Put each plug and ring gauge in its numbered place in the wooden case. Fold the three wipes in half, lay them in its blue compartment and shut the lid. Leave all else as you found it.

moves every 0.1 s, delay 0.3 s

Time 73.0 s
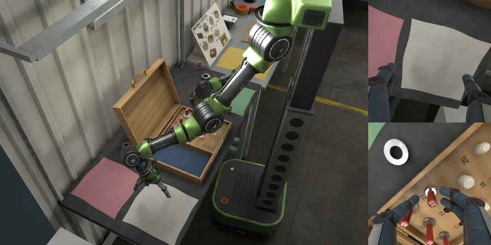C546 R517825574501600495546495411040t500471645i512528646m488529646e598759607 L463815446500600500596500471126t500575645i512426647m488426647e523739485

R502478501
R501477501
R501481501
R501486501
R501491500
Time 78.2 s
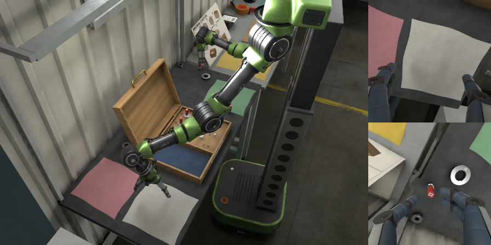C546 R525819697500600500514500401040t500471645i512528646m488528646e595758625 L463815446500600500596500471126t500575645i512426647m488426647e523739485

R501514499
R501510499
hold
R501503500
hold
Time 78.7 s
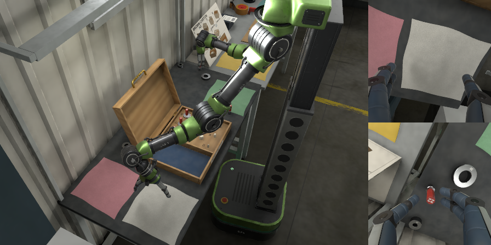C546 R525826696500600499514500401040t500471645i512528646m488528646e595758625 L463815446500600500596500471126t500575645i512426647m488426647e523739485

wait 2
Rt500504500i500496500m500496500
Rt500505500
Ri500495500m500495500
Rt500505500i500495500m500496500
Rt500505500i500496500m500496500
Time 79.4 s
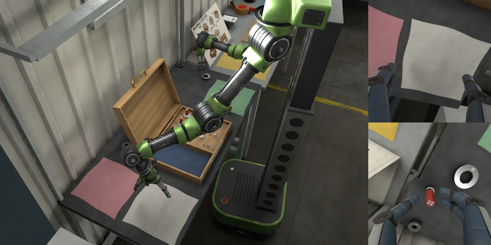C546 R525827696500600500514500401037t500473645i512527646m488527646e595758625 L463815446500600500596500471126t500575645i512426647m488426647e523739485

Ri500496500m500496500
Rt500504500i500496500m500496500
Rt500504500i500496500m500496500
Rt500504500i500496500m500496500
Rt500504500i500496500m500496500
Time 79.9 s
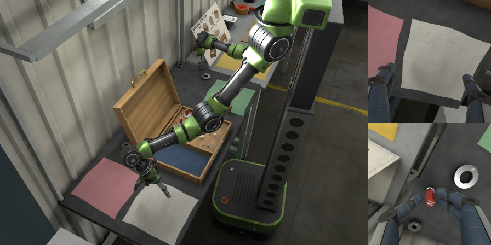C546 R525827696500600500514500401024t500480645i512520646m488521646e595758625 L463815446500600500596500471126t500575645i512426647m488426647e523739485

Rt500504500i500496500m500496500
Rt500504500i500496500m500496500
Rt500505500i500496500m500496500
Rt500505500i500495500m500496500
Rt500499500i500501500m500495500
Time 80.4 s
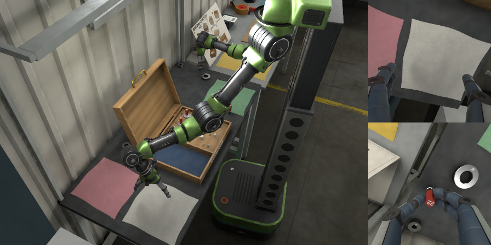C546 R525827696500600500514500401013t500485645i512515646m488515646e595758625 L463815446500600500596500471126t500575645i512426647m488426647e523739485

Rt500505498i500496499m500496499
Rt500511495i500492497m500493497
Rt500514494i500490496m500492496
Rt500510496i500493497m500494497
Rt500510496i500491497m500493497
